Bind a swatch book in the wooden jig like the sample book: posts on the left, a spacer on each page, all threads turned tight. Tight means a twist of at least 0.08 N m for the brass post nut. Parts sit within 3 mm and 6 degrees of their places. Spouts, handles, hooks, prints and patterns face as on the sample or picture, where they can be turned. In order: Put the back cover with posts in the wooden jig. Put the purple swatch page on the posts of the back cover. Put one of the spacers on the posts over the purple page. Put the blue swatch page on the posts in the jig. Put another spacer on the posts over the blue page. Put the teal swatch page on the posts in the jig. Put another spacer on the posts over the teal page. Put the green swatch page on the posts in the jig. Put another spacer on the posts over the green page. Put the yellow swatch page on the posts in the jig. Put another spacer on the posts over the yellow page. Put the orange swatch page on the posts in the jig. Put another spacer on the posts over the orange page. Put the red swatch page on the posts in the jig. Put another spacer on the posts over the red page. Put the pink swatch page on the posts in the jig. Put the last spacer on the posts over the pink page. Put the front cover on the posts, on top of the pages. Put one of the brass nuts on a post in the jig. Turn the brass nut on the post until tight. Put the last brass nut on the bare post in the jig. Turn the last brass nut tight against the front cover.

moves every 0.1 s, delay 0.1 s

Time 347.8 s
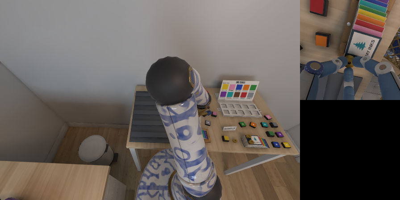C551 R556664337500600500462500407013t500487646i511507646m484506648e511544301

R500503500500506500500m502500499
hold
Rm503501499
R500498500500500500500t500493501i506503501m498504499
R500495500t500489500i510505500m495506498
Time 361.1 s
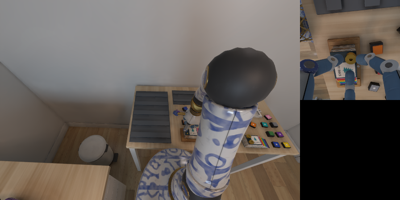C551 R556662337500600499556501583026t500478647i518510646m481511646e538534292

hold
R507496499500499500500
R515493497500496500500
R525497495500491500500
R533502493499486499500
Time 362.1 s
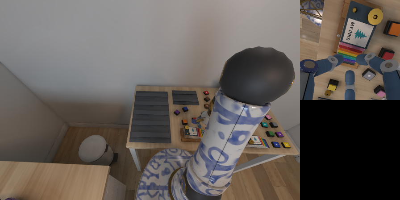C551 R581663332501600498520502598026t500478647i518510646m481511646e548536295

R536504493499482499500
R537504493499482499500
R536505492499482498500e516507508
R536505492499482498500
R535504493499483499500
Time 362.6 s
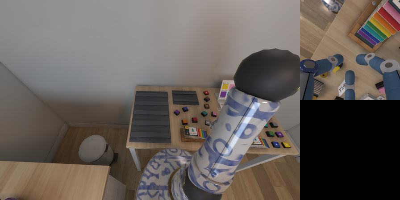C551 R601665328504600497485503599026t500478647i518510646m481511646e559539299

R536504493499483499500
R536505493499483498500
R535508493500484498500
R532511493500487499500
R524513494500492499500
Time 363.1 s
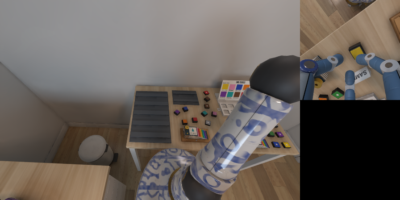C551 R621669324506600498455505589026t500478647i518510646m481511646e572544301

R514513497
R506507499
hold
hold
hold
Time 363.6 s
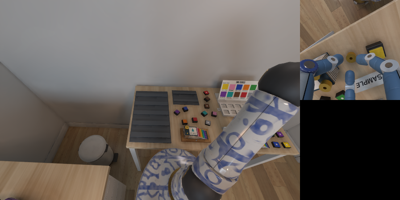C551 R627673323507600498451505587026t500478647i518510646m481511646e576547302

R501506502500500503500
R503512503501500506500
R503514502501500505500
R501514501501500503500
R500511501
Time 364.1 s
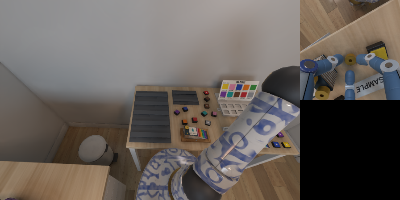C551 R627678324500600499451501587026t500478647i518510646m481511646e583551303

R501507500
R500504500
hold
hold
R499500500t500503500i498499500m502499500
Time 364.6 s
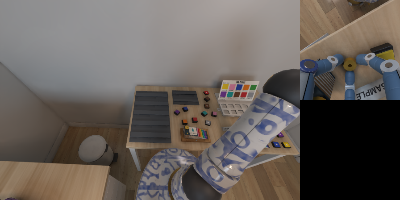C551 R627681324500600500451500587026t500478647i518510646m481511646e584553303

R499501499t500505500i496498500m504498500
hold
Rt500504499i496498499m504498499
Rt500506497i493496496m508496496
Rt500508496i491495495m510494495
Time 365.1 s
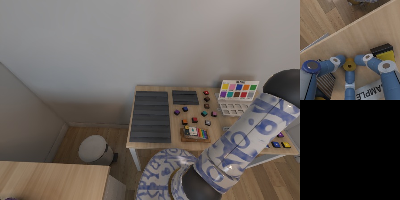C551 R627681324500600500451500587018t500483647i515508646m485509646e584553303

hold
Rm508495496
R500499500
R500494500
R500487500
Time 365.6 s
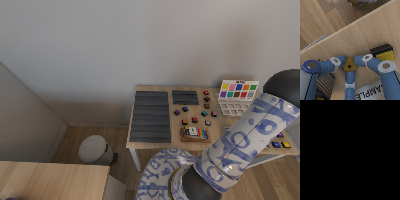C551 R627680324500600500451500587017t500484646i514508646m485509646e583552303

R497479500
R492475501
R481475502500501500500
R469478503500502500500
R459483504500503500500
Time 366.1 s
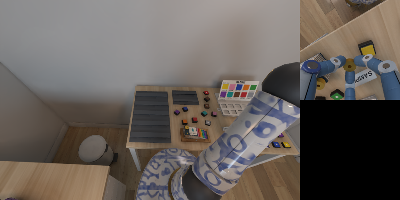C551 R619668325500600500452500588017t500484646i514508646m485509646e573543298

R452486504500504500500
R450488505500504501500
R450489505500503501500
R450489504500503501500
R450489504500504501500
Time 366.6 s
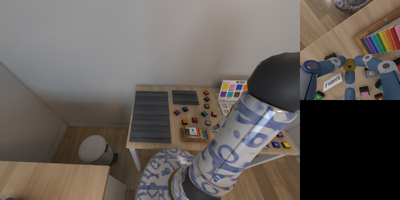C551 R591661327501600500458500591017t500484646i514508646m485509646e556535290

R449491505500504501500
R449493505500504501500
R451496505500504501500
R455499504499503501500
R463500504499502501500
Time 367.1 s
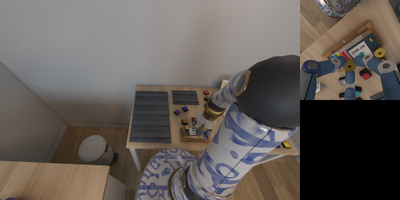C551 R564658329501600500465501594017t500484646i514508646m485509646e545531282

R472501503500502501500
R484504502
R494506501
R498504501
hold
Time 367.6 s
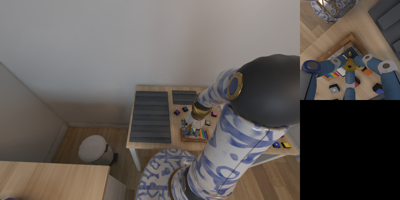C551 R556660330500600500467500594017t500484646i514508646m485509646e544531283

R500500499
hold
R500501500
R499504499
R498508497
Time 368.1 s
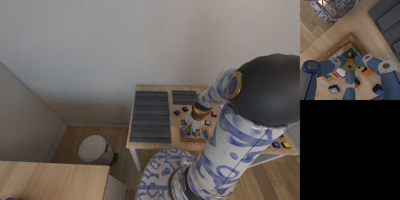C551 R555661330500600500467500594017t500484646i514508646m485509646e544531284

R498509498
R499508499
R500505499
hold
R500500500
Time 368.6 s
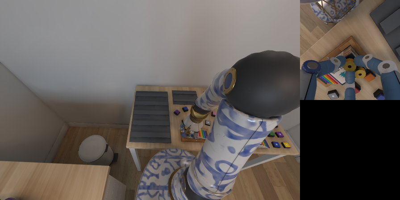C551 R555664329500600500467500594017t500484646i514508646m485509646e544532287

hold
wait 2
R500501500
R500502501
R500503501
R500503500
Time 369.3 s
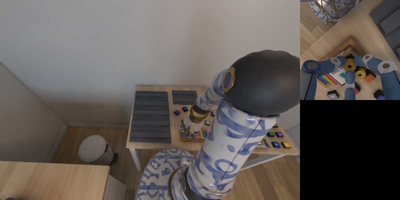C551 R555665329500600500467500594017t500484646i514508646m485509646e544533288

R500503499
hold
hold
R500500500500504500500
R500501500500522500500
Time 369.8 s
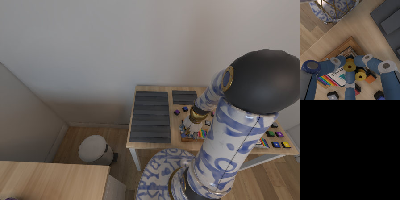C551 R555666329500600500468500595017t500484646i514508645m485509646e544533289

R500501501500542500500
R500500501500550500500
R500501500500548500500
R500501500501530500500
R500500500500510500500
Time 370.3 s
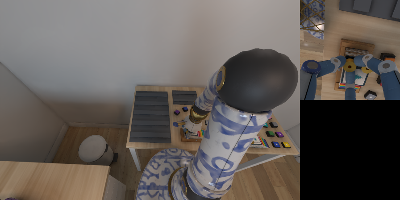C551 R555666329500600500543500590017t500484646i514508645m485509646e542533289

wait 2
R500501500t500505498i495497498m506495497
Rt500502499i498499499m502498499
Rt500499500i501500500m499500500
Rt500499500i501501500m499501500
Rt500499500m499501500
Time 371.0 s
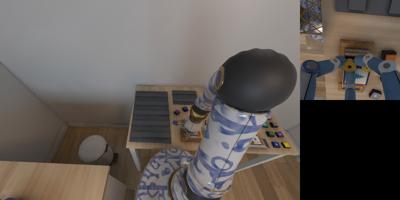C551 R555666329500600500545500589020t500482646i516509646m484510646e542533290

hold
R500499500
R500496500
R500493500
R500492500
R500492500
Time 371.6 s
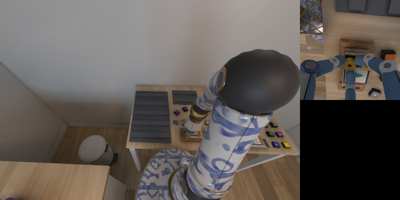C551 R555664329500600500545500589021t500482646i516509646m484511646e542532287

R500495500t500499500i501500500
Rt500498500i501501500m499500500
Ri502501501
Rm499500501
R500499500500496500500t500502501i499500501m501499501
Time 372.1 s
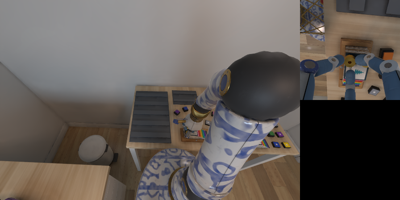C551 R555662329500600500545500590024t500480646i517510646m483511646e542532286

R500499500500478500500t500504500i496498500m503498500
R500500500500459500500t500505500m504497500
R501500500500451500500t500505500i496497500m504497500
R500500500500449500500t500508497i490494495m510494495
R500500500500449500500t500501500i499499500m502499500
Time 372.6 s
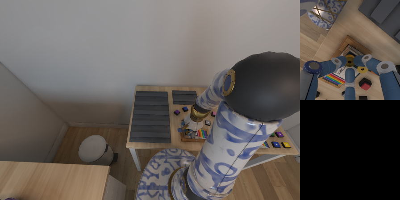C551 R555662329500600500474500597010t500487646i511506646m488507646e543532285

R500500500500450500500t500507497i491495495m509495495
R500500500500450500500t500513493i484491490m516491490
R501500499500450500500t500498501i503502502m497502502
R501500499500449500500
R500500500500449500500
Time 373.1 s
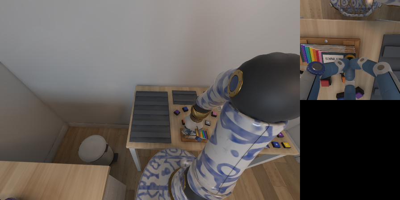C551 R555662329500600500405500533005t500489645i509505645m491505645e545532285

R500499500500449500500
R500499500500449500500
R500500499500449500500
R500500500500449500500
R500500500500450500500
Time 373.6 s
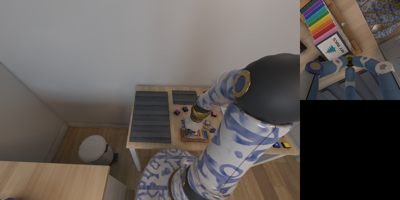C551 R555662329500600500420500440010t500487646i512507646m488507647e547532284

R500501499500453500500
R500503499500471500500
R500504500500490500500
R500503500
hold
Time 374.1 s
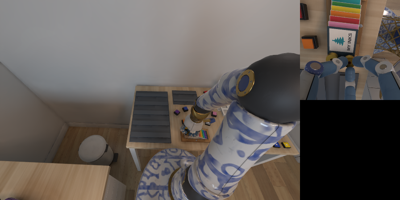C551 R555663329500600500456500410010t500487646i512507646m488507646e548532285

Rt500499501
hold
R500503500500505500500
R500503500500523500500t500498501m500500501
R500503500500543500500
R500503500500552500500
R501503500499554500500m499499500
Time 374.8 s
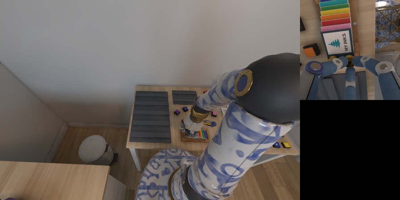C551 R555663329500600501422501437010t500487646i512507646m489507646e547532285

R501503500499554500500
R501504500500554500500i500500501m498498501
R500503499500554500500t500497502m498498501
R500503499500554500500
R501504500500555500500
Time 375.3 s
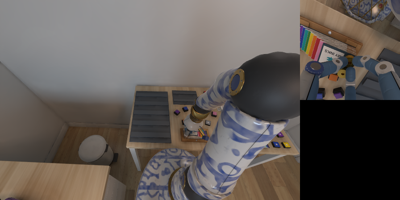C551 R555663329500600500406500533010t500487647i511506647m489507646e545532285

R501504500500554500500
R501503499500554500500m498498501
R501503499500555500500t500497501i500501500
R500504499500554501500
R500504499499555501500t500499500
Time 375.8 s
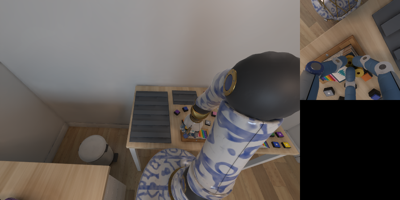C551 R555663329500600501478499598012t500485648i512507647m489507647e543532286

R500503499499555500500m498498501
R500503499500554500500
R500504499500554500500t500501499
R500504499500555500500
R499503499500553501500t500502499m497498501
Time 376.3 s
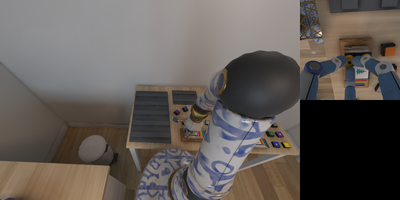C551 R555663329501600500572499570012t500484647i512507647m489507646e540532287

R499503499500554501500
R499503499500554500500t500502499
R499503499500554500500t500502499
R499503500500555501500
R499503500500554501500t500502499
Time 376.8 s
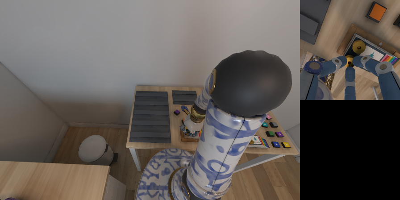C551 R555663329500600500597500476011t500486646i512507647m489507646e537533288

R499503500500554500500t500502500
R499503500500554500500i500499500
R499503500500554500500
R499503500500555500500m496498502
R499503500500553500500
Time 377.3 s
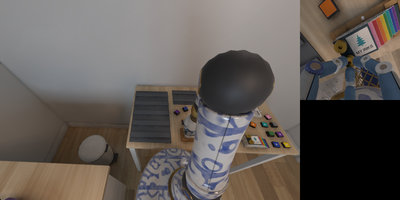C551 R555663329500600500539500408011t500487646i512507647m489507646e533533289

R500503500500550500500
R500503501500532500500
hold
hold
R500503500500501499500
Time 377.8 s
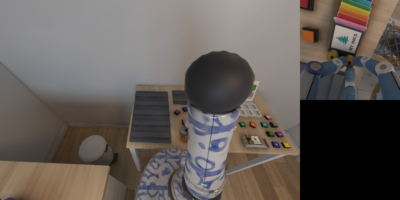C551 R555663329499600500473500404010t500487646i512507647m488507646e529534290

Ri500499500
Rt500500501
R500499500500500500500
R500495501
R500493501499498500500
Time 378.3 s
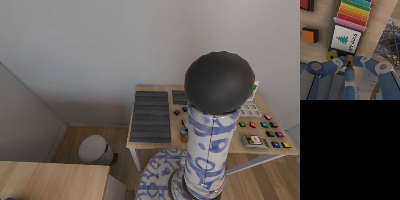C551 R555663329500600500473500404012t500487647i512506647m486505648e529534288

R500494500499479500500t500500499m502501499
R500498500500459500500m503502499
R500500500500451500500
R500500500500449500500t500499500
R500499500500448500500
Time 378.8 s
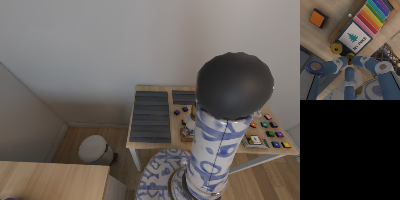C551 R555661329500600500534499406011t500487646i512506647m488507647e534532286

R500499500500448500500
R500500500500449500500
R500500500500449500500
R500500500500448501500
R500500500500449501500
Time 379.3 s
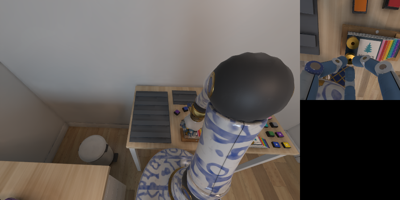C551 R555661329501600500597499478011t500486647i512506647m488507647e538532285

R501500500500449500500
R500500500500449500500
R500500500500448500500
R500500500500449500500
R500500500500448500500
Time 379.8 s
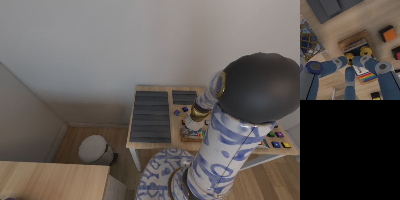C551 R555661329500600500572500569011t500486647i512506647m488507647e540532284

R500500500499449500500
R500500500499449500500
R500500500500449500500
R500500500500448500500
R500500499500449500500
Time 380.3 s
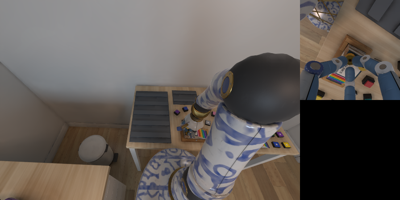C551 R555661329500600500481500598011t500486647i512506647m488507647e542531284

R501500500500449500500
R501500500499448500500
R500500500499448500500
R500500500500449500500
R500500500500449500500
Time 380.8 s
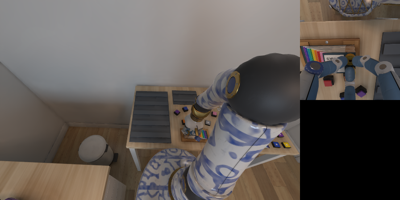C551 R555661329500600500407500538011t500486647i512506647m488507647e544531283

R500500500500449500500
R500500500500448500500
R500499500500449500500
R500499500500448500500
R500501500500452500500
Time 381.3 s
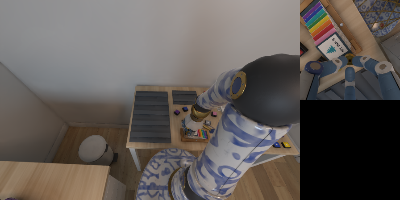C551 R555661329500600500418500443011t500486647i512506647m488507647e545531283

R500506500500471500500
R500510499500490500500
R500507500
Ri500501500
hold
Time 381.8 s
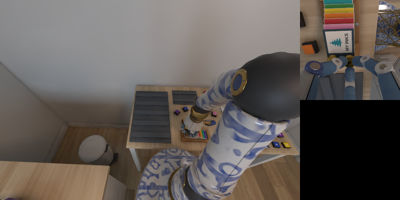C551 R555663329500600500443500418011t500486646i512506647m488507647e547532286

hold
R500503499500513500500
R500503499500534500500
R501503500500549500500
R501503500500553500500
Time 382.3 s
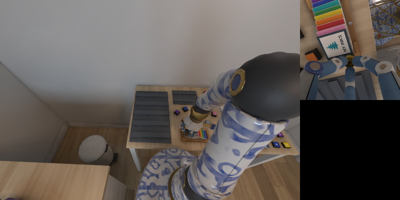C551 R555663329500600501414500449011t500486646i512507646m488507647e546532286

R500503499499554500500
R500503499499555500500m500499500
R500504499500555500500t500500501
R500503499500554500500
R500503499500554500500
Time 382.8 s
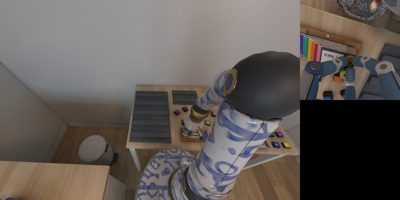C551 R555663329500600500411500546011t500487647i512507646m488508647e544532286

R500504500500554500500
R500504500500554500500i499500501m500498500
R500503500500555501500
R500503499500554501500
R500503499499554500500t500499500i499500500m500498500
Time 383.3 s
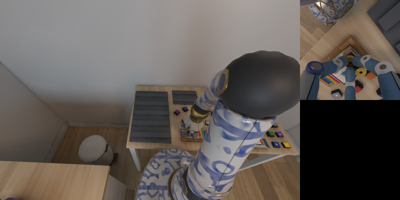C551 R555663329500600501493499600011t500487647i512507647m488507647e541532287

R500504500499554500500
R500503500500555500500t500498501m501498500
R500503499500554500500t500498501
R500503499500554500500
R499503499500555500500
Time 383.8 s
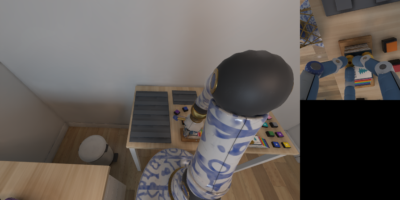C551 R555663329500600500581500559011t500486647i512506647m488506647e538533288

R499503499500554500500
R499504499500553500500
R499503499500554500500
R499503500500554500500
R499503500500554500500i498501500
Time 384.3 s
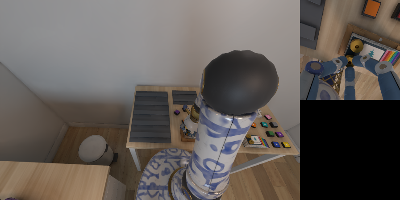C551 R555664329500600500593500462011t500486647i512506647m488506647e534533289

R500503500500555500500m501499500
R500503500500554500500t500499500
R499503500500554500500
R499503500500554500500
R500502500500554500500i498502500m501500500
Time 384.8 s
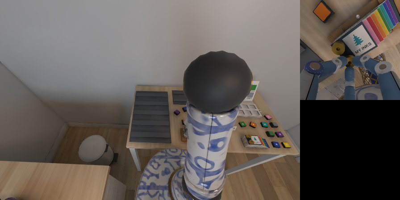C551 R555664329500600500516500401011t500486646i512506647m488506647e526535291

R500502500500554500500
R500503500500542500500
R499503500500521500500
hold
R500502500t500500501
